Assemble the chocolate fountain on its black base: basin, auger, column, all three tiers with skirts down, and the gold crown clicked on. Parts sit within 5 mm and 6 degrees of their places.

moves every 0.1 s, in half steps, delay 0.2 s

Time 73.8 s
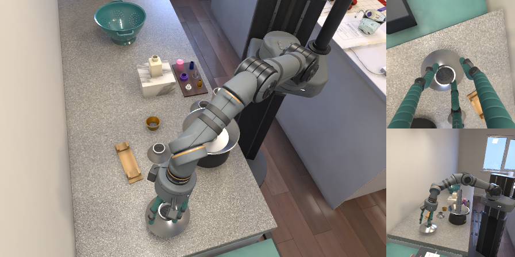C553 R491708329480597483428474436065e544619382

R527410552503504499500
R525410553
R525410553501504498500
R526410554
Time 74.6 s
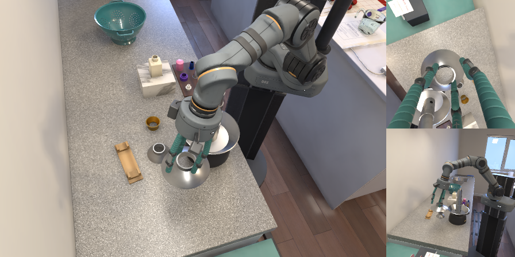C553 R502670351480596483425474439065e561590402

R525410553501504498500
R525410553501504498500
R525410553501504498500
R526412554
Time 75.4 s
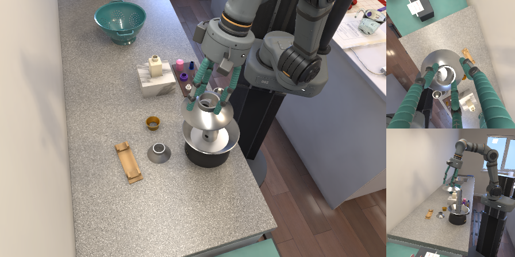C553 R513633375479596484422474443065e575577420

R531526563
R518526539
R507518517
hold
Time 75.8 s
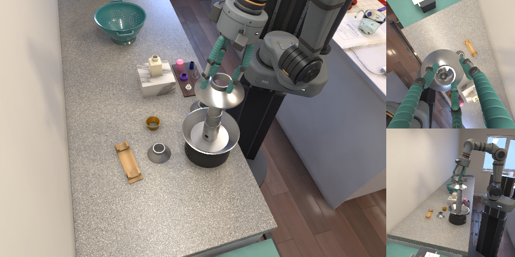C553 R521633391478596485421473444065e587575429

hold
hold
R500522513
R497548523
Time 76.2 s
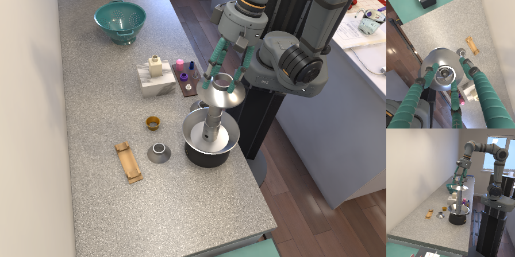C553 R522635393479597486421475444065e589575430

R499568520
R500576509
R501582503
R502582501
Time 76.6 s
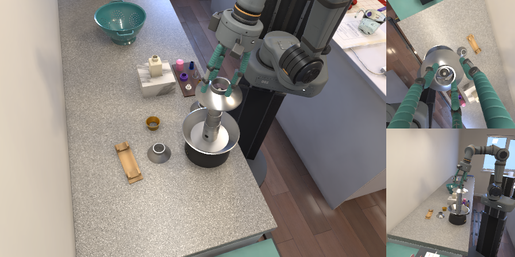C553 R522644396479597485421474444065e591575431

R502572501
R502556501
R500530500
R500510500
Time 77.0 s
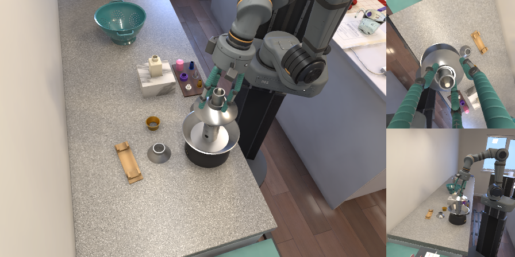C553 R522663397479597486421475444065e589575429

hold
hold
hold
R498508499
R499516497
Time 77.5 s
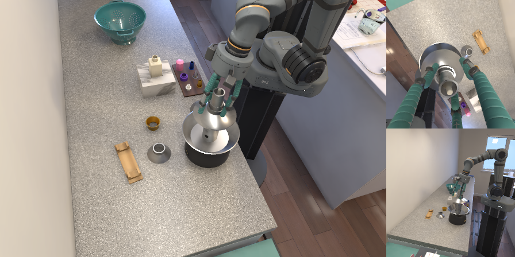C553 R522665397479597486421474444065e588575429

R499520497
R500522500
R502526501
R502532501
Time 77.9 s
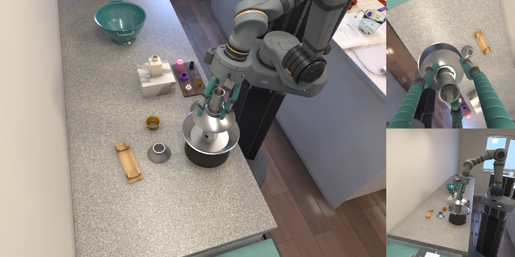C553 R521669396479597486421475444065e587575428

R500536500
R500536500
R500528500
R502522501e496508495
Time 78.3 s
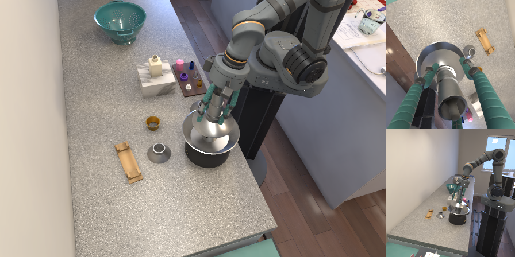C553 R521676396479597486421475444065e585575427

hold
R502502501
hold
hold
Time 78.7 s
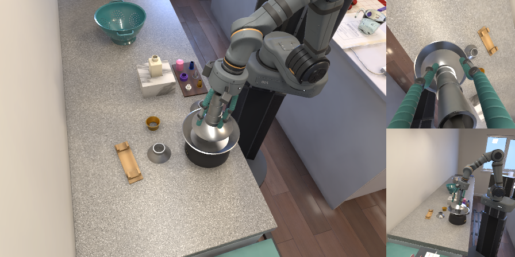C553 R522680396479597486421474444065e583577426

R500500500
R500500500500500500523
hold
hold
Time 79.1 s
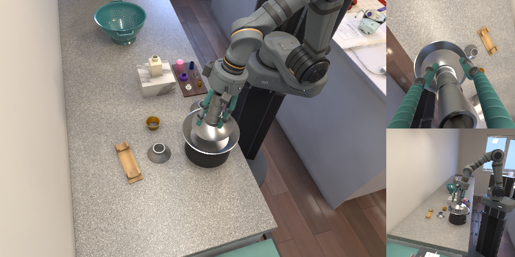C553 R522680396479597486421474444065e583577426

R500498500
hold
hold
hold
hold
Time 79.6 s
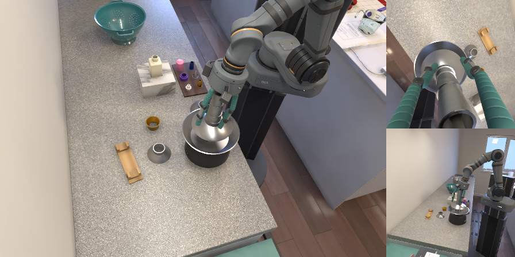C553 R522679396479597486421474444073e583577426

hold
hold
R500472500
R498440499
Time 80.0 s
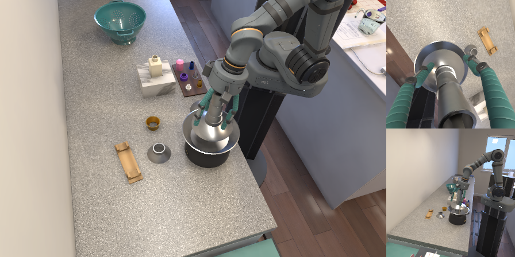C553 R522679396479597486421474444088e583577426

R498420499
R500416500
R500414500
R500414500
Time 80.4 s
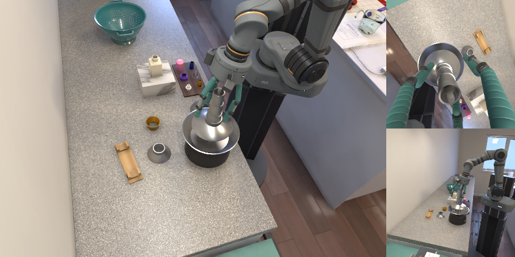C553 R522664396478597486421474444088e589575429

R502416505
R505420512500502500493
R517436538500508500500
R531456563503514499500
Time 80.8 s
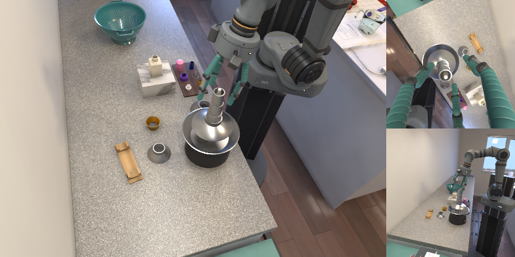C553 R522648397478597486421474444088e592575431

R540476584504520500500
R540496592504524500500
R529526589502528501500e552494513
R514554579503532499500e532488516
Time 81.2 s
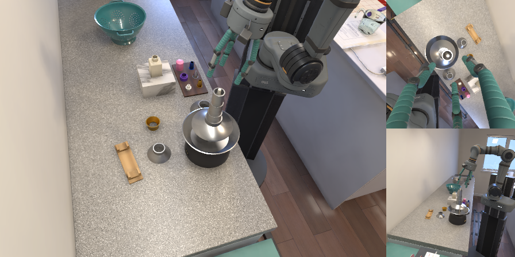C553 R530640414475596490415473455081e605576434

R502584575502536501500e511492517
R491598561501534503500e495498506
R479600541502530501500e477500497
R477602536500528500500
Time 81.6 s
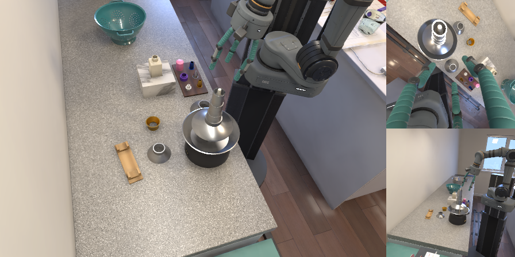C553 R531652427473596494407473474081e608575436

R483602538499528502500
R486600540501528503500
R483598538501526503500
R480600535499526502500
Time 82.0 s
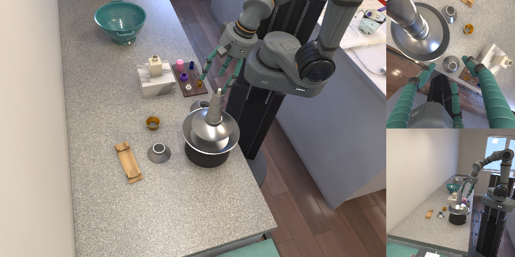C553 R527674435473596499404473494081e600575435

R482600536499524502500
R484594537498520504500
R489576530498514504500
R494556521499510502500
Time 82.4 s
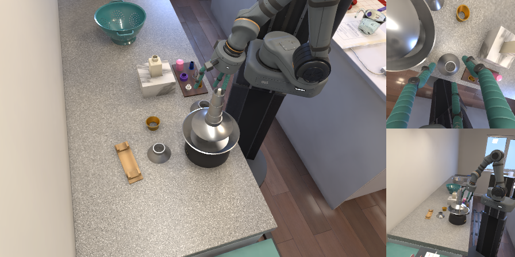C553 R523695442472596503405472511081e582577435

R496530512
hold
hold
hold
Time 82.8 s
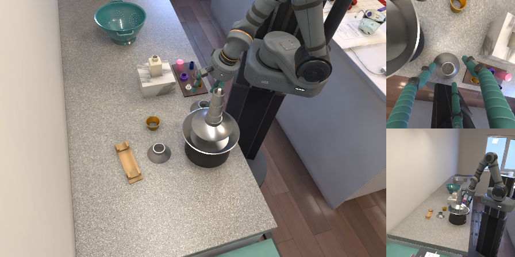C553 R521705446471596504406471517081e570582439

R497522505503500499500
R493542510
R488554510
R491552509502500501500
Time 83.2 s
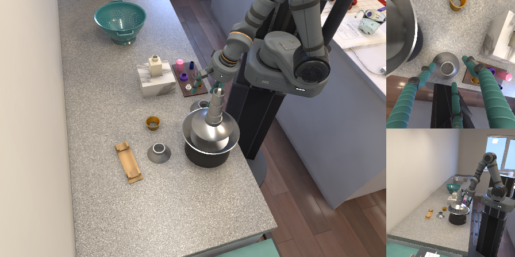C553 R520709447472596505406471516081e564584439

R495540506
R492530503
R493516501
hold
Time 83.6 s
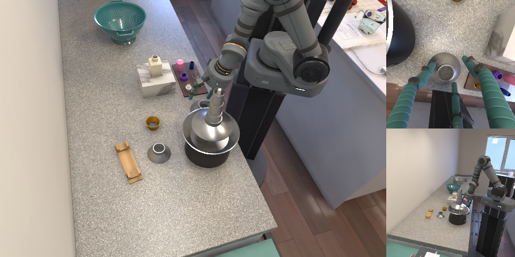C553 R518718448472596506406471516081e555591441

hold
R503500499500500500475
hold
R500500500
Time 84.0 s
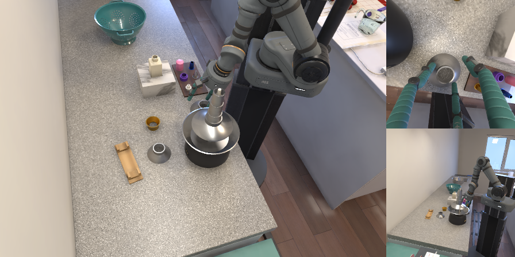C553 R518719448471596506406471516081e555592441

hold
hold
hold
hold
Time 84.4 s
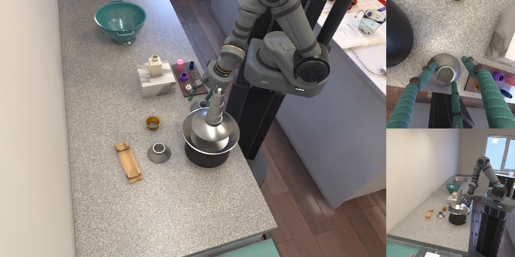C553 R518719448471596506406471516074e555592441

hold
hold
hold
R499470497
R500438496500498500500
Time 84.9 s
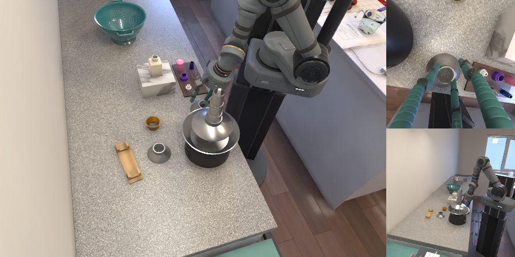C553 R518719448471596506406471516058e555592441

R500412491500496500500
R500400487500492500500
R499396484500490500500e600458479
R499392484500488500500
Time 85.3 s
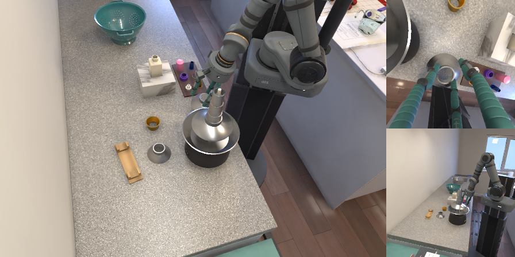C553 R518702447471596505405471513058e568580437

R502392483500488500500
R500394482500486500500
R496396482501486498500
R497394483498486499500
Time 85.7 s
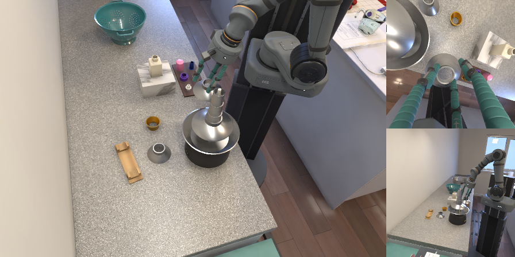C553 R519682443471596503405470506058e584576434

R499394484498486499500
R499392484500484500500e530500502
R498392481500484500500
R500394478500484500500
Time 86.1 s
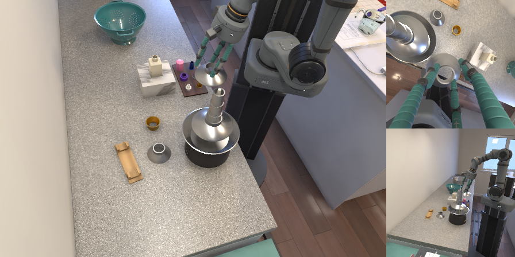C553 R519659440471596500404471496058e596575432

R500402464500482500500
R500412446500480500500
R502434425501482498500
R504458408501482498500
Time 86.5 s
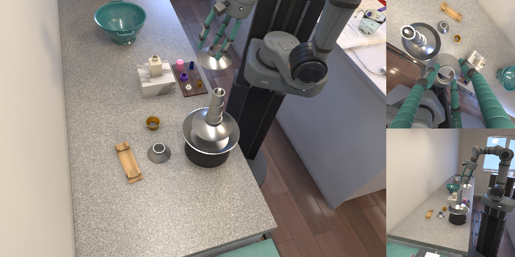C553 R519636432471596496406471482058e599575432

R505486397500484500500
R505506393500486500500
R508512396497488501500
R506514404497490501500
